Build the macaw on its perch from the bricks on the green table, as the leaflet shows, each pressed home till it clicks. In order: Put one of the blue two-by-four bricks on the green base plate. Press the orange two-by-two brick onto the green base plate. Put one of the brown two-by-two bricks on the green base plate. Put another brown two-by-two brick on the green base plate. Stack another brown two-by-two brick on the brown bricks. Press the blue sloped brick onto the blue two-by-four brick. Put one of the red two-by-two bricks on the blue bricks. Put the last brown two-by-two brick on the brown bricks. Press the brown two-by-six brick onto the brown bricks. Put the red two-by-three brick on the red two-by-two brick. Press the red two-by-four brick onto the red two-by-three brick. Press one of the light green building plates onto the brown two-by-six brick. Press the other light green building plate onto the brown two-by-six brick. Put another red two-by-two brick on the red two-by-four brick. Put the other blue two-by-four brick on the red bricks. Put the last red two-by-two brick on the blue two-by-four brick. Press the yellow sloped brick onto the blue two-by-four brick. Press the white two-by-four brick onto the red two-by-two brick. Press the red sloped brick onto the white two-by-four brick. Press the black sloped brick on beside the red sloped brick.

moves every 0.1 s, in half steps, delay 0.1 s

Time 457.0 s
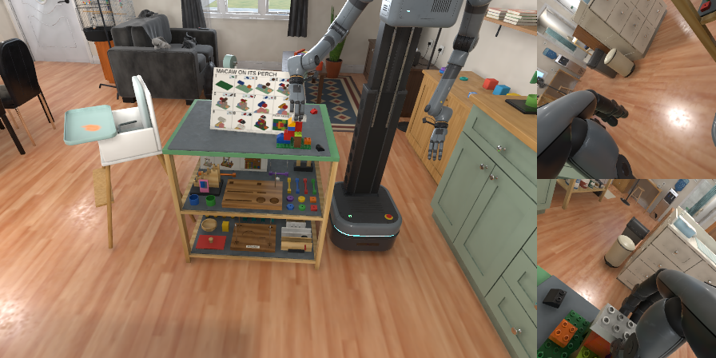C536 R535642564500600499498499400025t517524623i525566624m506566624r486543556e585570657 L725708602514597481553509584096t517513622i529394623m506393625r482393621e737576644

hold
R497502501
hold
hold
hold
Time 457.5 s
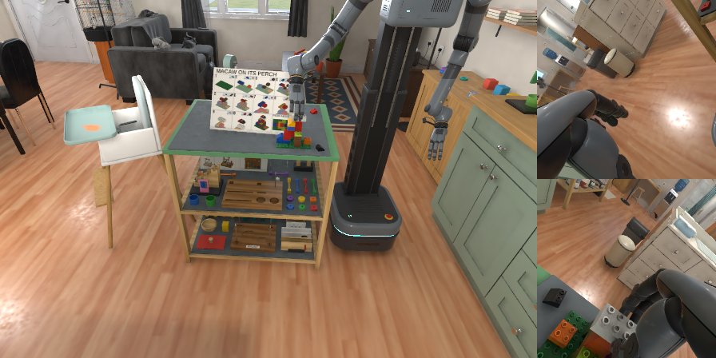C536 R535642565500600499498499400025t517524623i525566624m506566624r486543556e585570657 L725708602514597481553509584096t517513622i529394623m506393625r482393621e737576644

Rt501516496i499492498m500493497
Rt500501500i500499500m500499500
Rt500499500i500501500m500501500
Rt500499500i500502500m500502500
R498502499t500499500i500502500m500502500
Rt500498500i500503500m500503500
Rt500493500i501508500m500510500r500499504
Rt500488500i501513500m500518500r500497506
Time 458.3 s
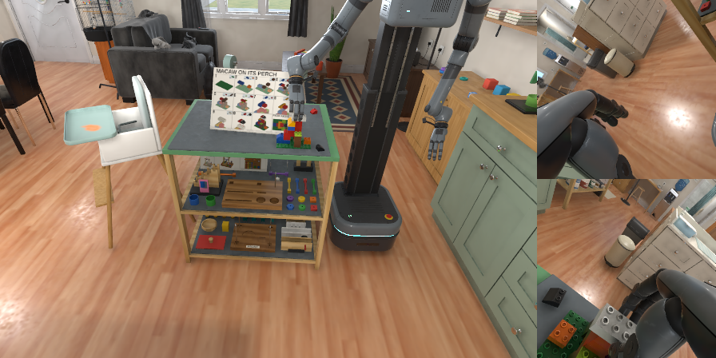C536 R535642565500600499498499400032t517521623i526569624m506569624r486543556e585570657 L724708602514597481553509584096t517513622i529394623m506393625r482393621e737576644

Rt500489500i501513500m500520499r500498507
Rt500494500m500511500r500499506
Rm500501500r500500504
Rm500496501r500500503
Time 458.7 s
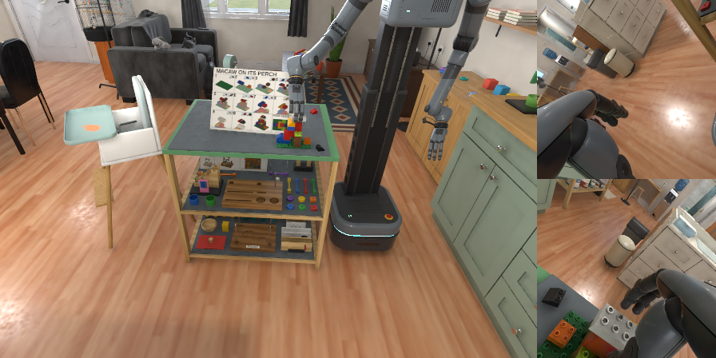C536 R535642564500600499498499400060t517509623i527584625m506589624r487540564e585570657 L724708601514597481553509584096t517513622i529394623m506393625r482393621e737576644

R500492500
R500480500
R500458500
R500432500
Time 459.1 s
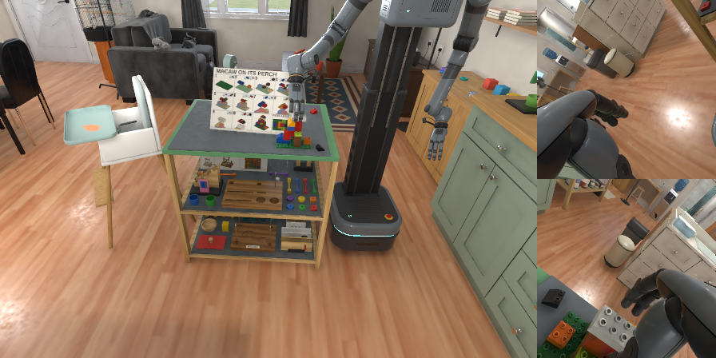C536 R535640565500600499498499400059t517509623i527584624m506585625r487540566e585569657 L724708602514597481553509584096t517513622i529394623m506393625r482393621e737576644

R500420500
R500424500
R500440500
R500460500503500499500
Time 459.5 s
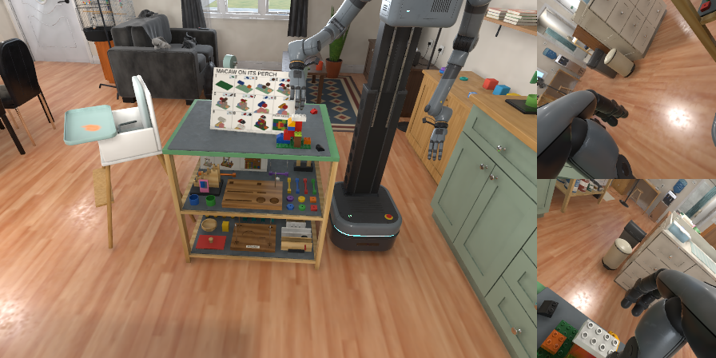C536 R535625565500600499498499400059t517509623i527584624m506585625r487540567e583566662 L725708602514597481553509584096t517513622i529394623m506393625r482393621e737576644

R501480498
R498492499
hold
hold
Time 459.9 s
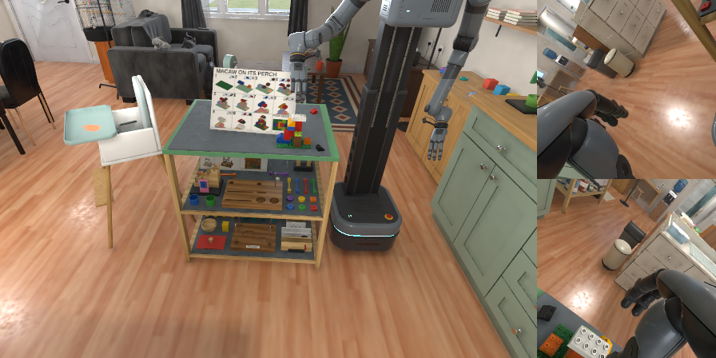C536 R535619564500600500498500400059t517509623i527584624m506585625r487540567e582564662 L724708601514597481553509584096t517513622i529394623m506393625r482393621e737576644

hold
B502500500
B509500499
B520500498
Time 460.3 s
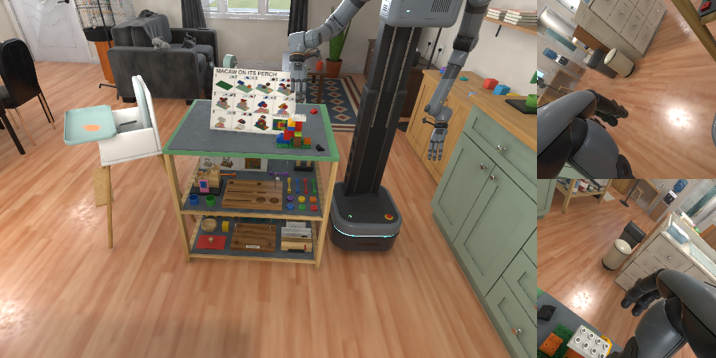C536 R535619564500600500498500400059t517509623i527584624m506585625r487540567e582564662 L724708601514597481553509584096t517513622i529394623m506393625r482393621e737576644

B530500498
B539500498
B547500497
B555500496
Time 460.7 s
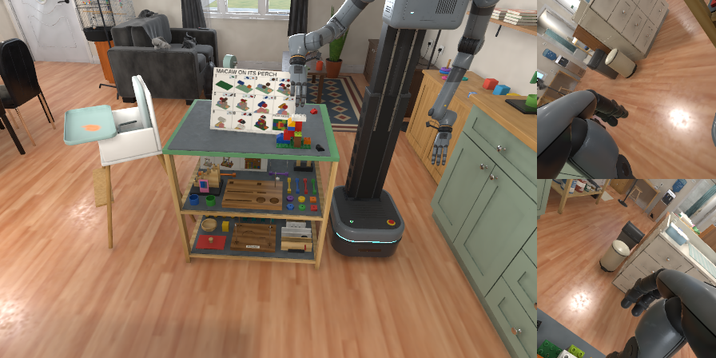C536 R534619551500600500497500400059t517509623i527584624m506585625r487540567e582564651 L724708586514597480554509584096t517513622i529394623m506393625r482393621e737576632

B561500495
B565500494
B567500494
B569500494
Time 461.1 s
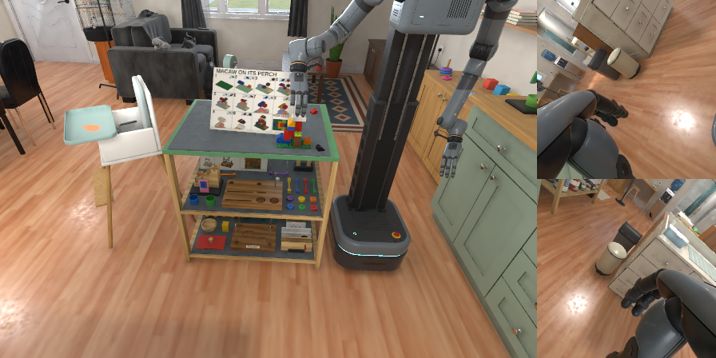C536 R533619527500600500496500400059t517509623i527584624m506585625r487540567e582564627 L723708559514597480555509583096t517513622i529394623m506393625r482393621e737576605

B568500494
B567499493
B563499494
B556500496
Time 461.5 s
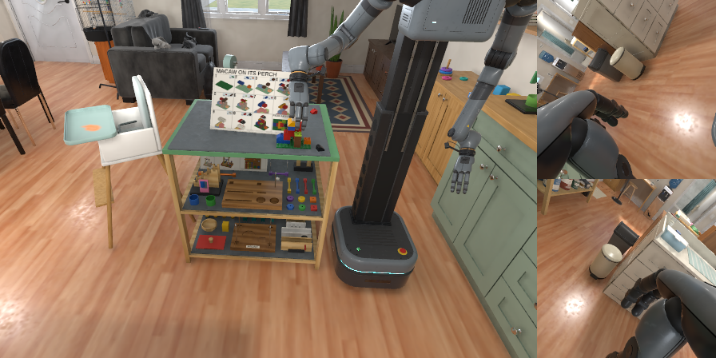C536 R530619500500600500493500400059t517509623i527584624m506585625r487540567e582564599 L721708528513597480557509582096t517513622i529394623m506393625r482393621e736576574

B548500499
B541500497
B533500496
B522500498
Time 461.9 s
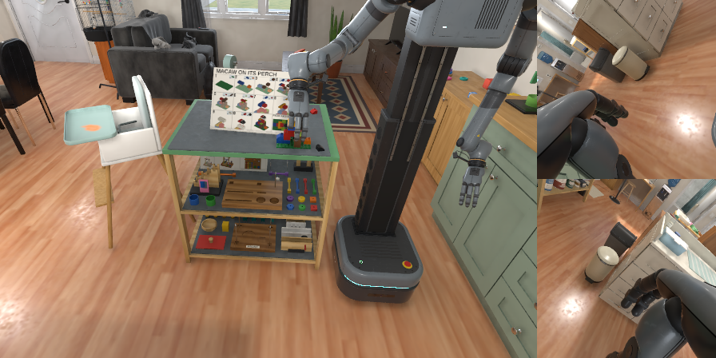C536 R529619480500600501493501400059t517509623i527584624m506585625r487540567e581564578 L720708508513597480558509581096t517513622i529394623m506393625r482393621e735576552

B512500499
B505500498
B504500492
B508500482
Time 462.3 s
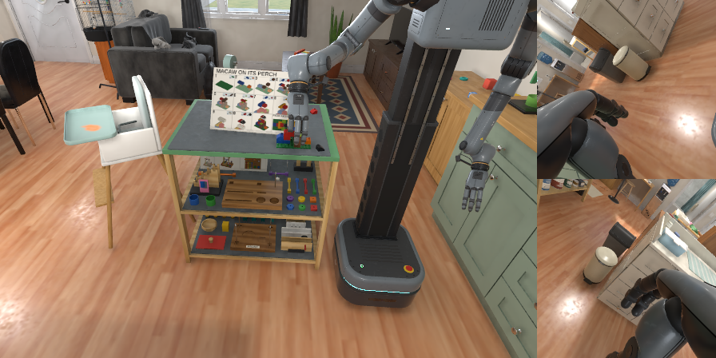C536 R528619476500600500492501400059t517509623i527584624m506585625r487540567e581564572 L720708503513597480558509581096t517513622i529394623m506393625r482393621e735576545

B513499471
R500502493500502500500 B518499462
R499502494 B523499454
L498500496 B527499448
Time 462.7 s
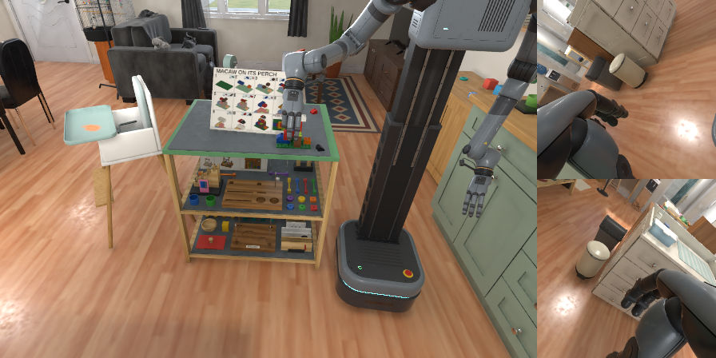C536 R523619483500600500482500402059t517509623i527584624m506585625r487540567e584564572 L716708491511597479565509575096t517513622i529394623m506393625r482393621e735576534

L498500499 B530498440
B533498434
B536497429
B538497425
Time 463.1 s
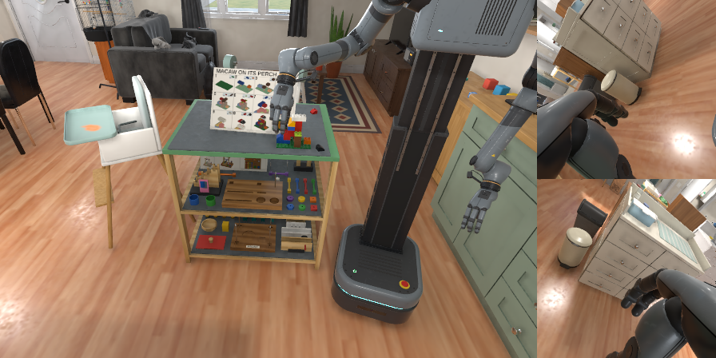C536 R514619495500600500464500407059t517509623i527584624m506585625r487540567e590564572 L705708467507597477578509562096t517513622i529394623m506393625r482393621e731576507

R498502499 B540497422
L498500499 B541497422
B541497420
R499500502 B541497418
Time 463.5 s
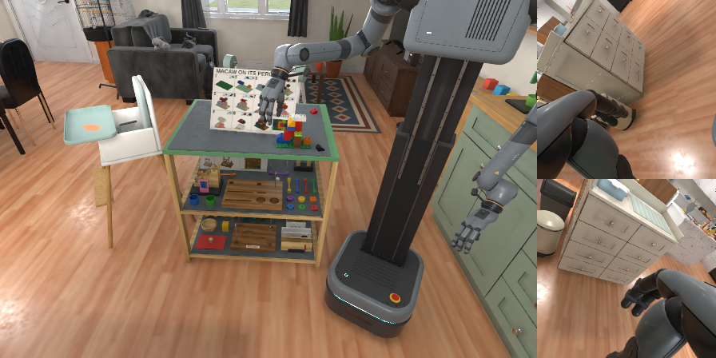C536 R505619513500600500443500418059t517509623i527584624m506585625r487540567e597564570 L684709441501597476590509542096t517513622i529394623m506393625r482393621e720576474

B541497419
B540497421
B538497426
B535497431
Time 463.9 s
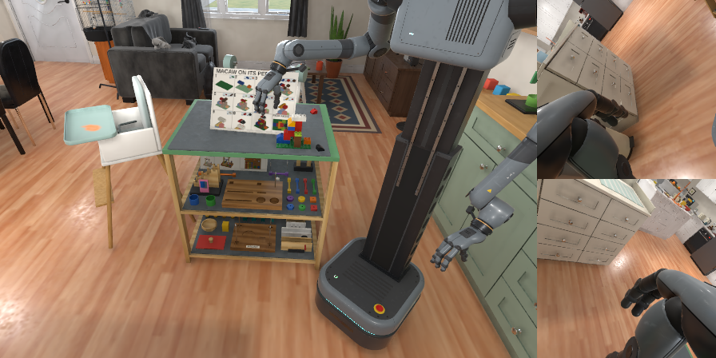C536 R501619533500600500425500434059t517509623i527584624m506585625r487540567e604564566 L657709420496597477598509519096t517513622i529394623m506393625r482393621e700576443

B533497436
B529498443
B526498452
R500500500 B522498459
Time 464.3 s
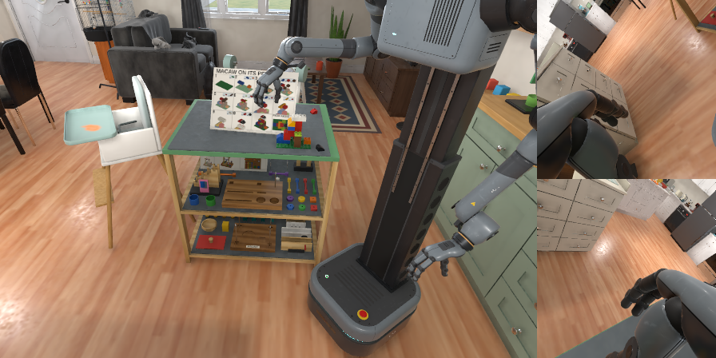C536 R501619549500600500414500449059t517509623i527584624m506585625r487540567e609564561 L633708408492597478600509500096t517513622i529394623m506393625r482393621e678576422

B517499466
B512499476
R502498501 B508499484
R503498499 L504500500 B504499491
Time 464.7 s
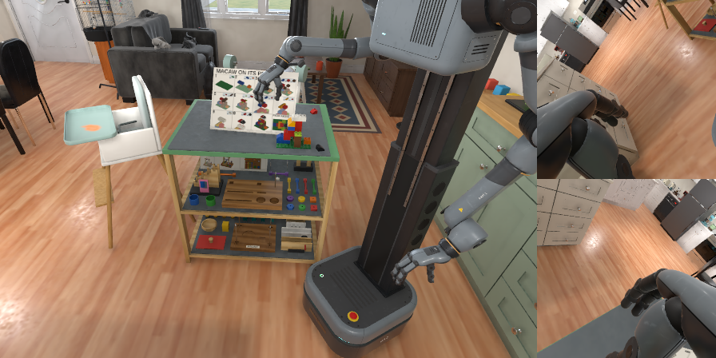C536 R501619556500600500410500457059t517509623i527584624m506585625r487540567e611564558 L621709404490597479599509491096t517513622i529394623m506393625r482393621e666576413

hold
hold
R500500500
hold
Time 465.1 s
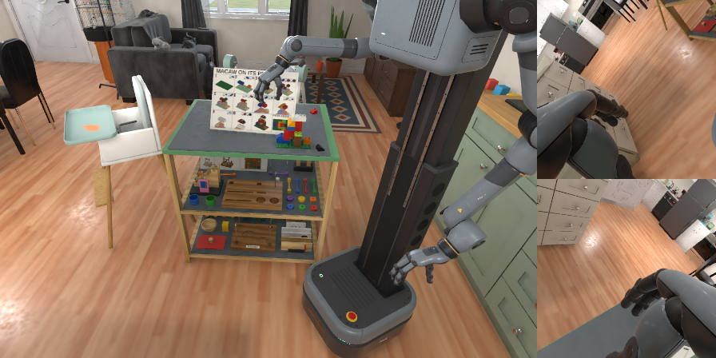C536 R502619556500600500409500458059t517509623i527584624m506585625r487540567e611564558 L620709404489597479599509490096t517513622i529394623m506393625r482393621e664576412

hold
R505490508 B500500500
R514478516
R526460530
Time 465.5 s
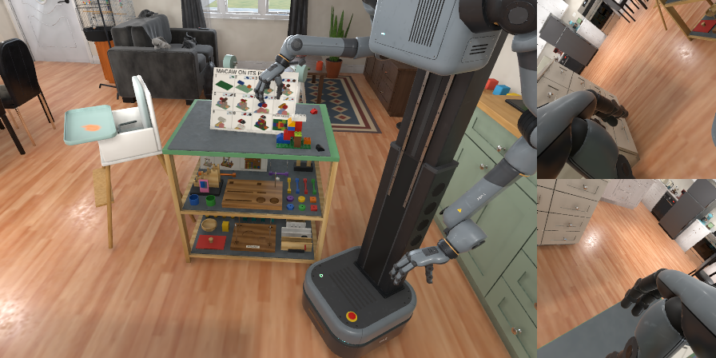C536 R503618558500600500409500458059t517509623i527584624m506585625r487540567e611564558 L620709404489597479599509490096t517513622i529394623m506393625r482393621e664576411

R534446547
R541438570
R542442588e519482503
R542452599e507496497
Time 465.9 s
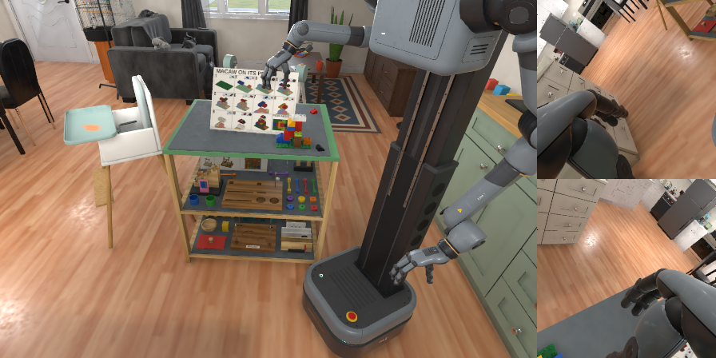C536 R510606569500600500409500458059t517509623i527584624m506585625r487540567e617557562 L620709404489597479599509490096t517513622i529394623m506393625r482393621e664576411

R537464606e492508497
R534470611e484502511
R533474613e481490526
R532476615
